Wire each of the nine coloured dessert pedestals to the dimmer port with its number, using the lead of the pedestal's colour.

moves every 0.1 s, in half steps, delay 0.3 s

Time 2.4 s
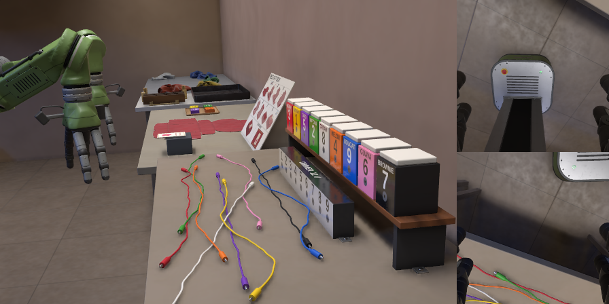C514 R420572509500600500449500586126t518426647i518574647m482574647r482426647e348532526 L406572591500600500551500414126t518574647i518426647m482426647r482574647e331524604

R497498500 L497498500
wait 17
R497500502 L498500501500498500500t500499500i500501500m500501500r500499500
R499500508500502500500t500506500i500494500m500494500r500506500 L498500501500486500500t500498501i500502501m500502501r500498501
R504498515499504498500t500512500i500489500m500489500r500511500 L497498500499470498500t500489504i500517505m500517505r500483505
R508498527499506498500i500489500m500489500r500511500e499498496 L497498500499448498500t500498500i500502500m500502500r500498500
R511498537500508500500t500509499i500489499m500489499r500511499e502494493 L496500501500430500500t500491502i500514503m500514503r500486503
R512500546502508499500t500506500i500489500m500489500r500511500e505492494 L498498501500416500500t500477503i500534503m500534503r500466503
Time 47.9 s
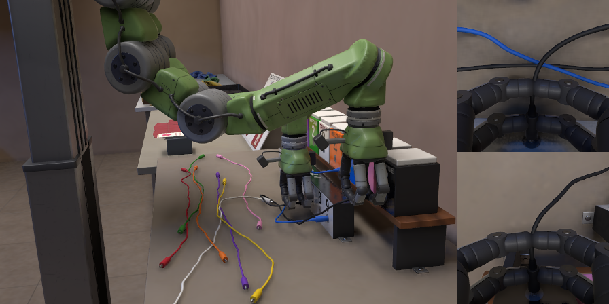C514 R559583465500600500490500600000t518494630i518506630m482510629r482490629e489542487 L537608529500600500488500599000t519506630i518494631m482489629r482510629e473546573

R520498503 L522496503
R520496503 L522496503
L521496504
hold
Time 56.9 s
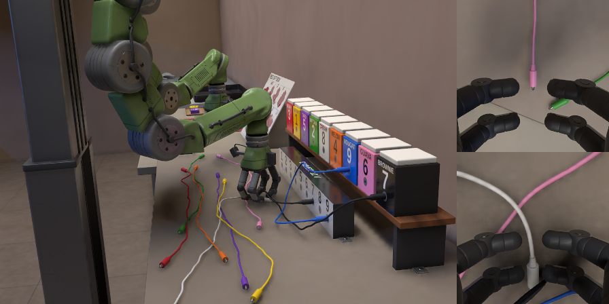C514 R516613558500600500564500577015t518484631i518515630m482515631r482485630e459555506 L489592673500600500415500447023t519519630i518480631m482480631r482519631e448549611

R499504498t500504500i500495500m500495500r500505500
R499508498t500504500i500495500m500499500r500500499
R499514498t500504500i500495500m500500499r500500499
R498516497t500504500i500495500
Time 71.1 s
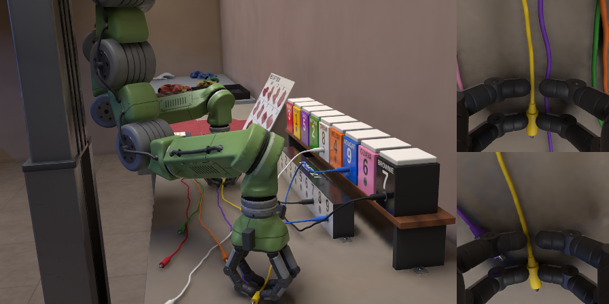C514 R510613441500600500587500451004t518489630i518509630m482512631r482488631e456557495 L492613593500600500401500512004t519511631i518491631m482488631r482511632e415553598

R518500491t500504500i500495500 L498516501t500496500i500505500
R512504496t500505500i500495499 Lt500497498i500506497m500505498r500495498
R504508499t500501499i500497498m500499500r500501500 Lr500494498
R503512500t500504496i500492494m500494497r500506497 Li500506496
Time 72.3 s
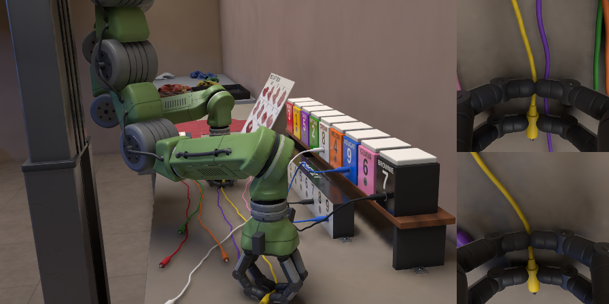C514 R514614438501600500587500451000t518491630i518505631m482510629r482488629e459556491 L492614593501600500401501512000t519508630i518495630m482489629r482511629e415553598

R509454518498488501500i500485490m500488493 L498490497t500492495i500513492r500487493
R510428533498476501500t500510493i500484489m500487492r500514492 L498474497500504500500i500513492m500513493
R512426559500468500500i500483488m500486492r500515491 L500458497500512500500t500492495i500513492m500514492r500485492
R516434581502466499500t500511493 L506452498500520500500i500514491m500515491r500485491
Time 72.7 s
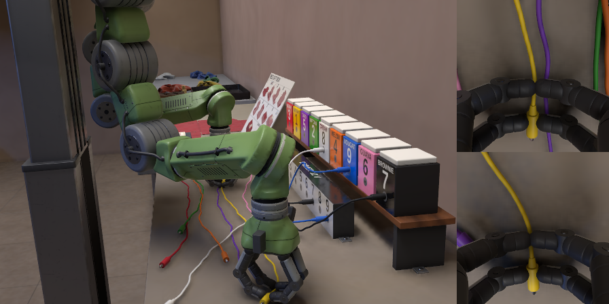C514 R515612439500600500588500452000t518492631i518505632m482511630r482488630e459556492 L492614593500600500401500512000t519507630i518497629m482489630r482511630e415553598

R517446595500466500500t500511492i500482487m500485491r500516490 L517454502500522500500t499491494m500516490r500484490
R518458599501466502500t500512492i500481486m500484490r500517490 L530460507500522500500t499490493i500515489r500483489
R521464600501464502500t500512491m500483489r500518489 L543470513500522500500i500516489m500517489r500482489
R522466601503464500500t500513491i500480485r500518488 L549480518500524500500t500489492i500517488m500518488r500482488
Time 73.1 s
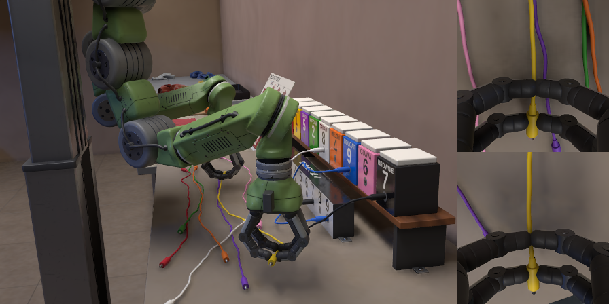C514 R518597453500600499597499474000t518492631i518505632m482511630r482489630e456554496 L493605592500600500403500522000t519507630i518497629m482489630r482511630e418552598

R521468603503464500500t500513490i500479484m500482488r500519487 L549486525500524500500m500519488r500481488
R516470603502464499500t500514490i500478483m500481487r500520487 L544488532500524500500t501488492i500518487m500520487r500480487
R510474606502464499500m500480487 L536488538502522499500i500519486r500480486
R507476608501466502500t500515489i500477482m500480486r500521486 L530486545502522499500t500487492m500521486r500479486
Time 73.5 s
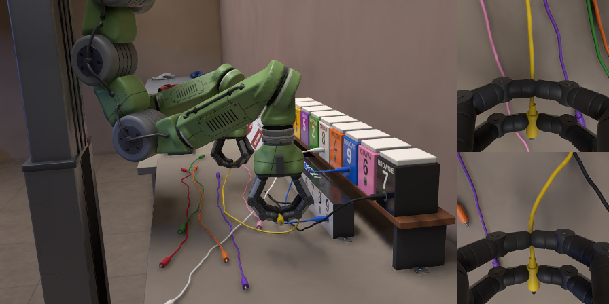C514 R522589474500600499600500500000t518493631i518505632m482511630r482489630e453551498 L502599596500600500408500539000t518507630i518496629m482489630r482511630e428552597

R504482608501466502500i500476481m500479486r500522485 L520486550502524499500t500487491i500520485m500522485r500478485
R500488608503464500500t500516488i500476480m500478485r500522484 L514486552502524499500t500486490i500521484m500522484r500477484
R495494609503464500500i500475479m500477484r500523483 L508486554502524499500t500486490m500523484
R491498610502464499500t500517487m500477483 L506486554500522500500i500522483m500524483r500476483
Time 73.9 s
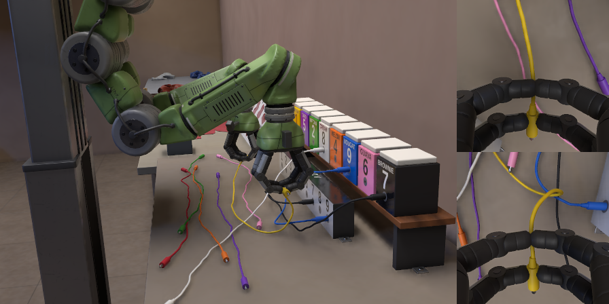C514 R525583497500600498597501526000t518493631i518505632m482511630r482489630e453548499 L510596604500600500416500554000t519506630i518496630m482489630r482511630e436551597

R490498608502464499500i500474478m500476483r500524483 L501486554500522500500t500485489i500523482m500524482r500475482
R490498608503466500500t500518486i500473477m500475482r500525482 L498486554502524499500i500524481m500525481r500475481
R490500608503466500500m500475481r500526481 L497486555502524499500t500484488r500474480
R490500608503464500500i500474478m500474480r500526480 L497486555502522499500i500525480m500526480r500473480
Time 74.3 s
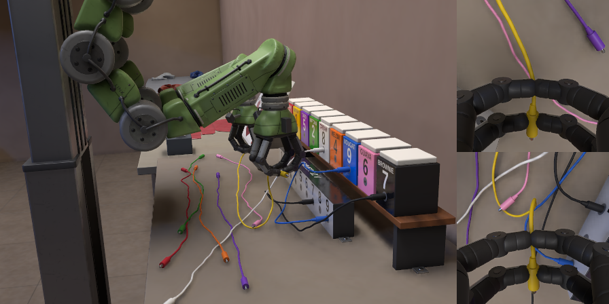C514 R524582520501600498586500550000t518495630i518503631m482511630r482489630e455548500 L512593616501600500426500568000t519506630i518496630m482489630r482511631e440550597

R490500608502464499500t500517487i500473477r500527480 L498484554502522499500t499483487i500525479m500527479r500473479
R490498608502464499500t500517486i500473476m500473479r500527479 L497486552503524500500i500526478r500472478
R490498608501464502500t501518486i500472475m500472478r500528478 L496486554501524502500t500483486m500528477
R490498608501466502500t501518485i500471474m500472477 L497484555500522500500t500482486i500527477r500471477
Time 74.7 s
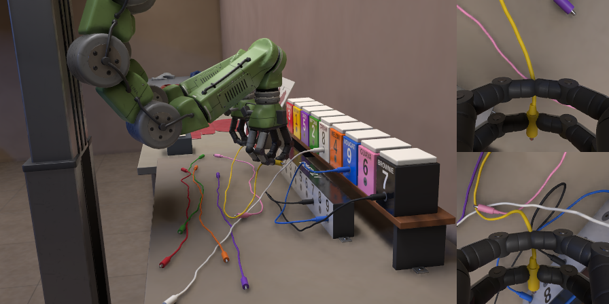C514 R522582543501600499571500571000t518495630i518503631m482511630r482489630e462548506 L512591628501600500439501579000t519506630i518496630m482489630r482511631e443548599

R490498608503466500500t501519485m500471477r500529477 L498484554502522499500i500527476m500529476r500471476
R490498608502464499500t500519484i500470473m500471476r500529476 L497486552502524499500t500482485i500528475r500470475
R490500608502464499500i500470472m500470475 L497486552502524499500t500481485m500530475
R491504607503464500500t499519484 L500484556502522499500
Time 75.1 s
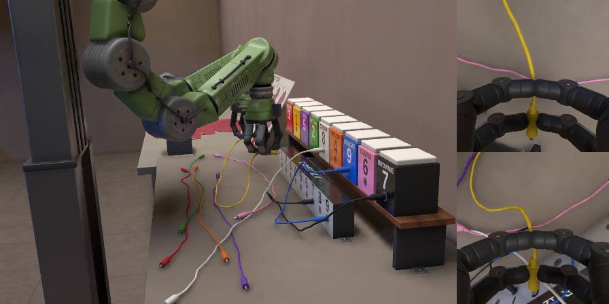C514 R520582567501600498550501586000t519495630i518504631m482511630r482489630e469546518 L511588640501600500454501589000t518506629i518496630m482489630r482511631e447545602

R496516604503464500500 L501486554501522502500
R500532598504464499500 L504488552501522502500
R504554588504464499500 L508490550502522499500
R510570573502466499500 L511490544502520499500
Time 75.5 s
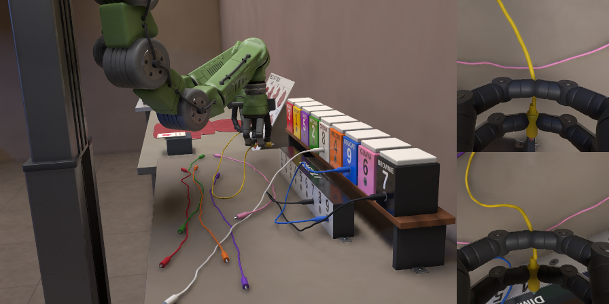C514 R518583590501600498526501597000t519495630i518504631m482511630r482489630e475543533 L511585652502600500470501595000t518506629i518496630m482489630r482511631e452542608

R513578553503468498500 L513494533502516499500
R514576537504472499500 L513498523502510499500
R511560522504482499500 L514500515
R508538511 L512498509
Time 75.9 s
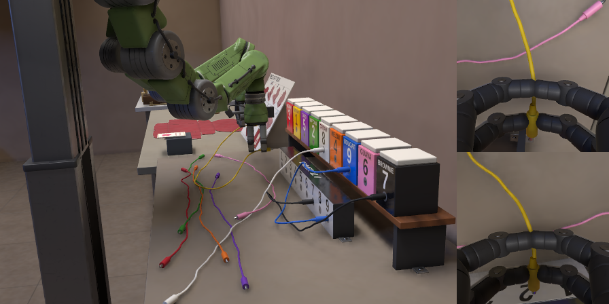C514 R519596608501600498500502600000t518495630i518504631m482511630r482489630e479540544 L513583663502600500485500599000t518506629i518496630m482489630r482511631e457539614

R504518505 L507498502500500500500
R500504500
hold
hold
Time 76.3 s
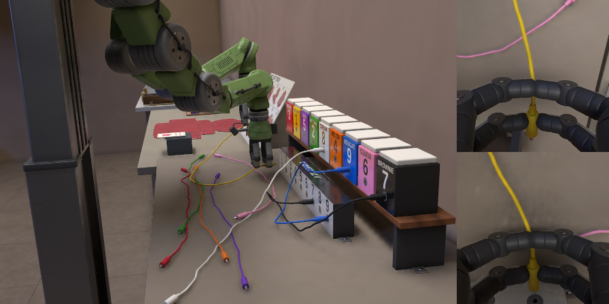C514 R521607613501600500489500599000t518495630i518504631m482511630r482489630e481538547 L516584667502600500489500599000t518506629i518496630m482489630r482511631e459539616

R499498498500498500500
hold
L498498497
hold
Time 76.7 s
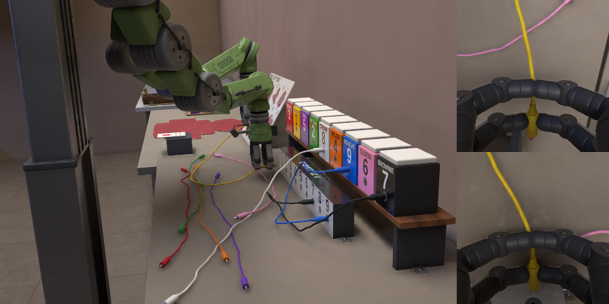C514 R521608613502600500489500599000t518495630i518504631m482511630r482489630e480538547 L516584667502600500489500599000t518506629i518496630m482489630r482511631e459539616

L499496496
hold
L498498497
hold
hold
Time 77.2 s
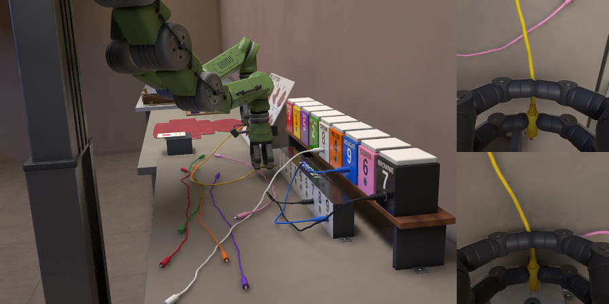C514 R522608613501600500488500599000t518495630i518504631m482511630r482489630e481538547 L517583666502600500489500599000t518506629i518496630m482489630r482511631e459539616

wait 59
R503498498
R509498498
R513496497501500502500
R514496499
R512498499
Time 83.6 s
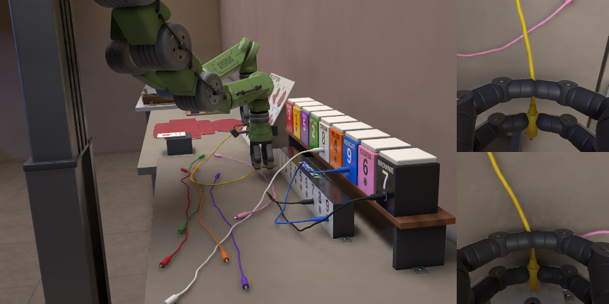C514 R522608613501600500488500599000t518495630i518504631m482511630r482489630e481537547 L516584666502600500489500599000t518506629i518496630m482489630r482511631e459539616

R512498499
R512496499
R512496499
R513496500r500530476
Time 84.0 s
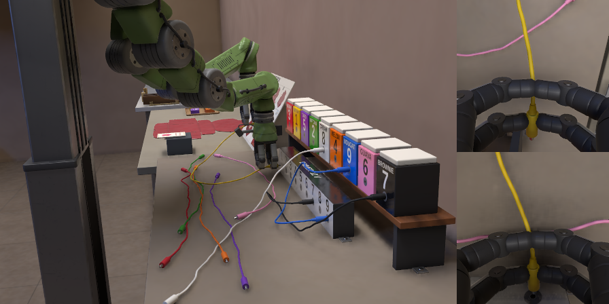C514 R525608613500600500488500599000t518495630i518504631m482511630r482489630e483535548 L517584666502600500489500599000t518506629i518496630m482489630r482511631e459539616

R516496501
R517496502500500500500
R518496501
R518496501
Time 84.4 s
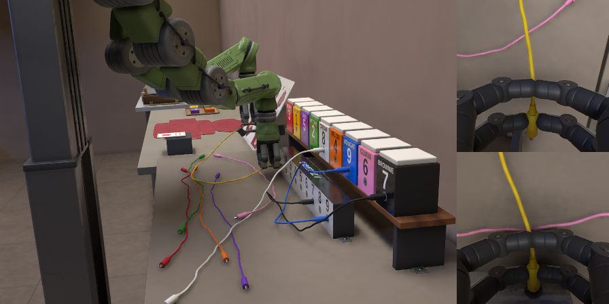C514 R527607613500600500489500599000t518495630i518504631m482511630r482489630e485534549 L516583666502600500489500599000t518506629i518496630m482489630r482511631e459539616

R521496501
R521496501m500471476
hold
R521496501
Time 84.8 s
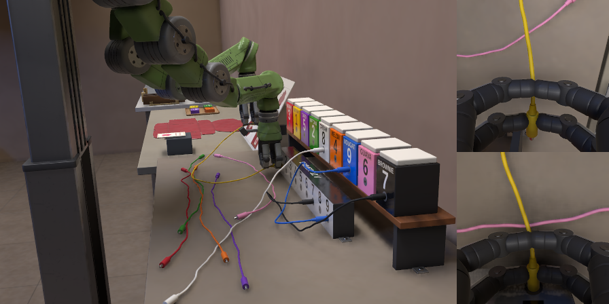C514 R528607613500600500489500599000t518495630i518504631m482510630r482489630e486532550 L516583666502600500489500599000t518506629i518496630m482489630r482511631e459539616

hold
R518496501
R507498500
R497498500
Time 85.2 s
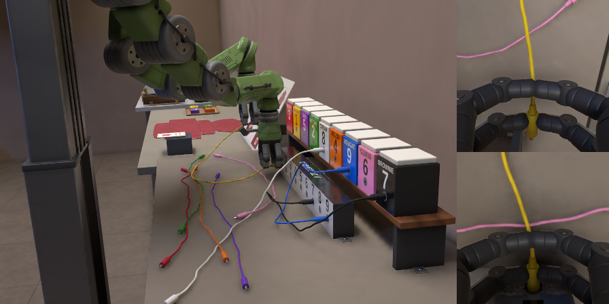C514 R528607613500600500489500599000t518495630i518504631m482510630r482489630e486532550 L516583666502600500489500599000t518506629i518496630m482489630r482511631e459539616

R494498499
hold
hold
hold
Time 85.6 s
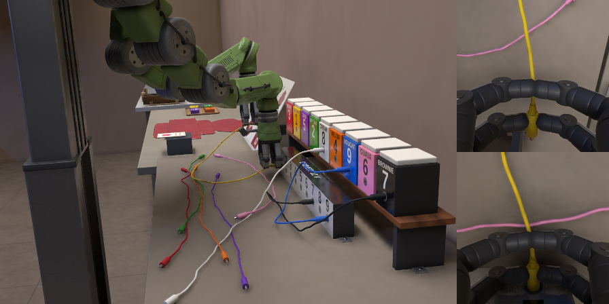C514 R528607613500600500489500599000t518495630i518504631m482510630r482489630e485534549 L517584666502600500489500599000t518506629i518496630m482489630r482511631e460539616

hold
hold
hold
hold
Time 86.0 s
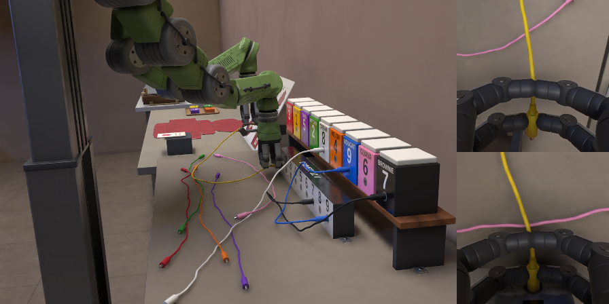C514 R528607613501600500489500599000t518495630i518504631m482510630r482489630e485534549 L517584666502600500489500599000t518506629i518496630m482489630r482511631e459539616

hold
hold
hold
hold
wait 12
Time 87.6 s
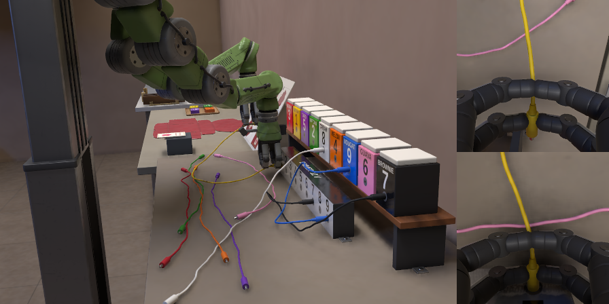C514 R528607613500600500489500599000t518495630i518504631m482510630r482489630e485534549 L517584666502600500489500599000t518506629i518496630m482489630r482511631e459539616

hold
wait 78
R500498500
R504498499t500514488i500476480m500476482r500524482
Rt500501496i500494492m500492493r500509493
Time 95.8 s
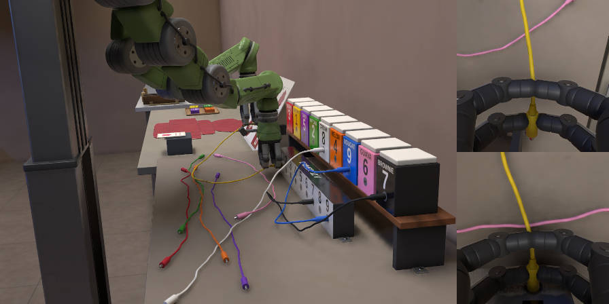C514 R528607613500600500489500599000t518495630i518504631m482510630r482489630e485534549 L517584666502600500489500599000t518506629i518496630m482489630r482511631e459539616

Rt500488501i500512499m500506499r500495499
R502496499t500487501i500517500m500510500r500491500
R502494499i500519501m500511501r500490501
R496484498i500511502
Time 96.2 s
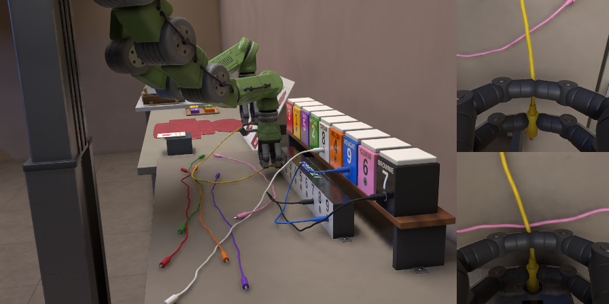C514 R528607613500600500489500599000t518492628i518505629m482511629r482488630e485533550 L516583666502600500488500599000t518506629i518496630m482489630r482511631e459539616

R488470494i500503501m500503501r500498501
R478460484500506500500m500500501
R469458476500514500500m500499500
R465464467500524500500i500499500m500499500r500501500
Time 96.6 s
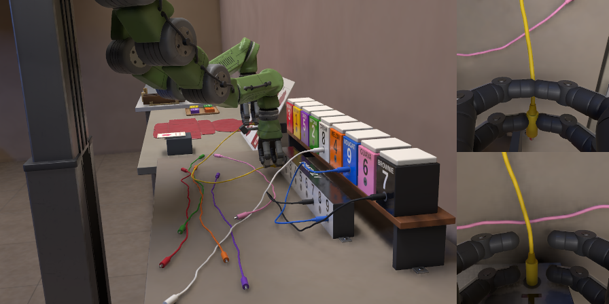C514 R528604613500600500489500599025t518481631i518521631m482521630r482479630e484534549 L517584666502600500489500599000t518506629i518496630m482489630r482511631e459539616

R464470462498534501500t500497500i500502500m500502500r500498500
R464474460498538501500t500495500i500504500m500504500r500496500
R464478460498538501500
R463482455498538501500
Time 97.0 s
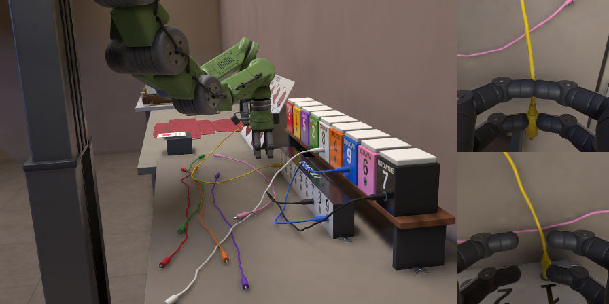C514 R521596607501600501505499600024t518480631i518520631m482520631r482480631e479541542 L516583666502600500489500599000t518506629i518496630m482489630r482511631e459539616

R464482452498538501500
R467486450498538501500
R471488449498538501500 L498498494
R476492445498538501500 L506498478
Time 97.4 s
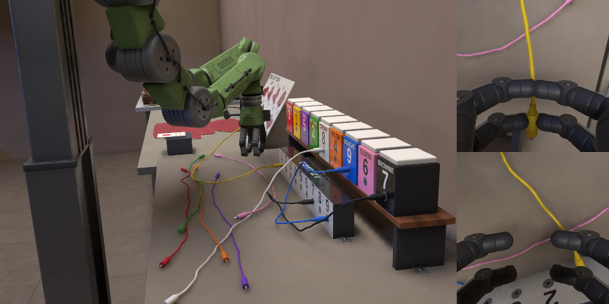C514 R513592598500600501533499594032t518476631i518524631m482524631r482476631e473546534 L516584666502600500489500599000t518506629i518496630m482489630r482511631e459539616

R480494445500538500500 L513496455
R483496442499538498500 L521496426
R485498441498538501500 L528494405
R488500441498538501500 L534494393
